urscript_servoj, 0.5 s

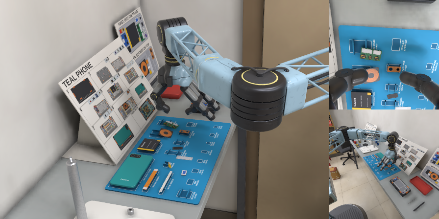R joints -55 90 -94 112 88 93 126, 668 19 70, 0 -1 -100, -100 6 0, 52, tips 0 -39 162, 30 125 157, 0 37 163, -30 122 159. Torso joints 539. Camera 318 1273 759, 27 -85 -46, -96 -27 -7
servoj([-0.9609, 1.5729, -1.6394, 1.9569, 1.5420, 1.6234, 2.2017])
rq_move(167)
set_thumb([0.000, -0.039, 0.162])
set_index([0.030, 0.125, 0.157])
set_middle([0.000, 0.037, 0.163])
set_ring([-0.030, 0.122, 0.159])
set_torso([0.539])

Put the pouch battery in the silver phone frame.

servoj([-1.0285, 1.5756, -1.6207, 1.7739, 1.5665, 1.6115, 2.4511])
set_thumb([0.000, -0.040, 0.162])
set_index([0.030, 0.124, 0.157])
set_ring([-0.030, 0.126, 0.156])
set_torso([0.534])
